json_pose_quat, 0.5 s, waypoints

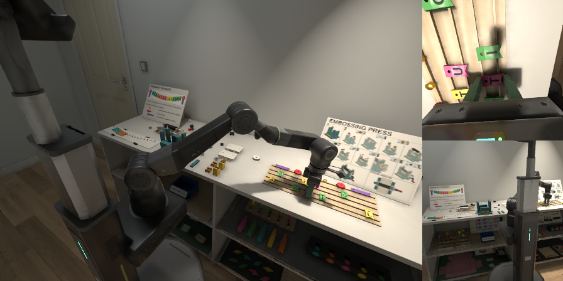R 485 -588 26, 0 0 -100, -100 0 0, 45. Base. Camera -312 -536 654, 75 45 -49, 52 -85 1
{"arm": {"position": [0.485, -0.588, 0.026], "rotation": [0.001, -0.708, 0.706, 0.002], "gripper": 0.045}, "base": [0.000, 0.000, 0.000]}

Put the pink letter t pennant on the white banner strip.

{"arm": {"position": [0.485, -0.588, 0.049], "gripper": 0.035}}
